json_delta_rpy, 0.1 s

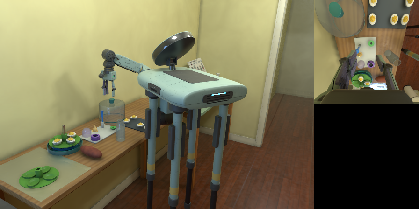R 538 228 259, 0 1 -100, -87 -49 0, 53. Base. Camera -1044 748 755, 83 -46 -33, -48 -88 3

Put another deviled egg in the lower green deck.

{"arm": {"position": {"x": 7.8, "y": -22.0, "z": -1.0}}}
